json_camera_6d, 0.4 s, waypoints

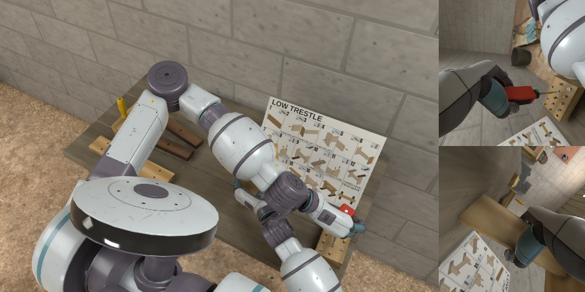R 119 97 1340, 23 -74 63, -97 -14 19, 24, tips 23 28 150, 30 80 151, 7 66 151. L 357 207 1089, 54 5 84, -70 -53 48, 35, tips 21 -30 153, 29 -85 154, 6 -86 154. Base. Camera 1222, -4 -64 -77
{"right": {"position": [0.119, 0.097, 1.340], "rotation": [0.058, 0.653, 0.755, -0.971, -0.138, 0.194], "gripper": 0.024, "thumb": [0.023, 0.028, 0.150], "index": [0.030, 0.080, 0.151], "middle": [0.007, 0.066, 0.151]}, "left": {"position": [0.357, 0.207, 1.089], "rotation": [-0.468, 0.846, 0.255, -0.698, -0.531, 0.481], "gripper": 0.035, "thumb": [0.021, -0.030, 0.153], "index": [0.029, -0.085, 0.154], "middle": [0.006, -0.086, 0.154]}, "base": [0.000, 0.000, 0.000]}

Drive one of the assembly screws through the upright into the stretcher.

{"right": {"position": [0.119, 0.097, 1.340], "rotation": [0.063, 0.650, 0.757, -0.971, -0.136, 0.198], "gripper": 0.010, "thumb": [0.026, 0.071, 0.136], "index": [0.029, 0.066, 0.148], "middle": [0.007, 0.056, 0.148]}, "left": {"position": [0.358, 0.209, 1.092], "rotation": [-0.468, 0.846, 0.255, -0.698, -0.531, 0.481], "gripper": 0.020, "thumb": [0.028, -0.080, 0.131], "index": [0.029, -0.051, 0.142], "middle": [0.007, -0.068, 0.147]}, "base": [0.000, 0.000, 0.000]}
